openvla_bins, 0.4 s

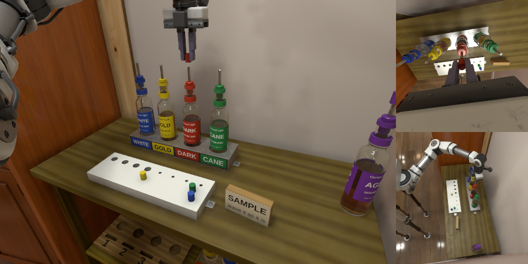R -29 -216 648, 4 87 49, 93 15 -33, 16. Base. Camera 457, -4 -88 -48

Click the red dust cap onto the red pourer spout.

128 139 135 128 128 128 0 128 128 128
